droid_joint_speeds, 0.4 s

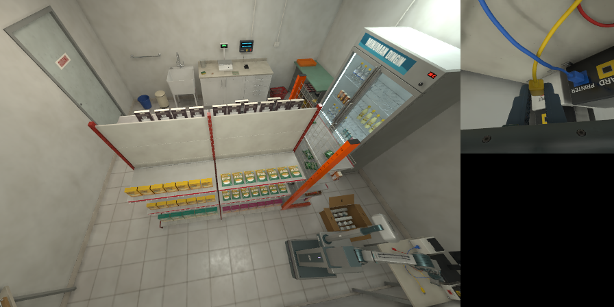R joints 10 39 -3 94 101 -17 -82, 724 -218 78, 57 -44 -69, 62 79 1, 17. Torso joints 466. Base. Camera -1114 7 1804, 4 57 -82, 100 -4 2

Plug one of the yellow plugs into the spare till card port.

[0.42, -0.05, 0.42, 0.14, -1.55, 0.42, 0.78, 1.00, -0.001, 0.000, 0.000, 0.000]
